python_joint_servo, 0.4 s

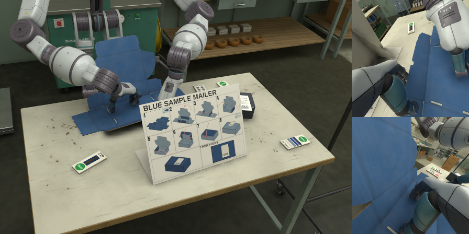R joints 62 25 -59 73 92 -84 -71, 635 -41 24, -19 -4 -98, -34 94 3, 85, tips 24 4 153, 30 110 155, 7 109 153. L joints 65 31 -58 80 56 -73 -1, 748 130 49, -24 20 -95, -73 61 32, 61, tips 22 -20 153, 28 -105 154, 6 -98 154. Torso joints 533. Base. Camera 1907 -371 1019, -71 33 -62, 37 93 8
right.servo_j([1.091, 0.437, -1.036, 1.274, 1.599, -1.474, -1.234])
right.gripper.move(0.085)
right.move_thumb(0.024, 0.004, 0.153)
right.move_index(0.030, 0.110, 0.155)
right.move_middle(0.007, 0.109, 0.153)
left.servo_j([1.130, 0.533, -1.019, 1.395, 0.972, -1.273, -0.014])
left.gripper.move(0.061)
left.move_thumb(0.022, -0.020, 0.153)
left.move_index(0.028, -0.105, 0.154)
left.move_middle(0.006, -0.098, 0.154)
torso.move(0.533)
base.move(0.000, 0.000, 0.000)

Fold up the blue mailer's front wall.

right.servo_j([1.087, 0.430, -1.036, 1.247, 1.604, -1.473, -1.252])
right.gripper.move(0.084)
right.move_thumb(0.017, 0.007, 0.153)
right.move_index(0.030, 0.110, 0.154)
right.move_middle(0.005, 0.112, 0.156)
left.servo_j([1.189, 0.531, -1.051, 1.432, 1.057, -1.393, -0.198])
left.gripper.move(0.036)
left.move_thumb(0.022, -0.041, 0.150)
left.move_index(0.029, -0.090, 0.154)
left.move_middle(0.006, -0.091, 0.153)
torso.move(0.531)
